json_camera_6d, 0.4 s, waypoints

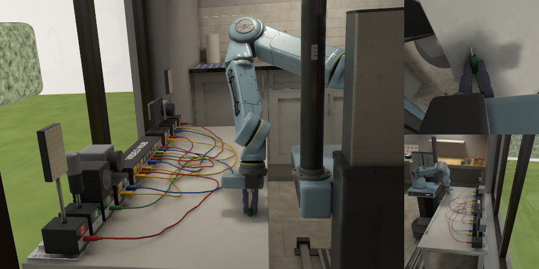R 129 189 1021, 1 100 6, -98 0 19, 10. Base. Camera 469, -6 -96 -26
{"arm": {"position": [0.129, 0.189, 1.021], "rotation": [-0.186, 0.060, -0.981, -0.983, -0.002, 0.186], "gripper": 0.010}, "base": [0.000, 0.000, 0.000]}

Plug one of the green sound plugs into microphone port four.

{"arm": {"position": [0.118, 0.156, 1.009], "rotation": [-0.221, 0.062, -0.973, -0.975, -0.007, 0.221], "gripper": 0.000}, "base": [0.000, 0.000, 0.000]}
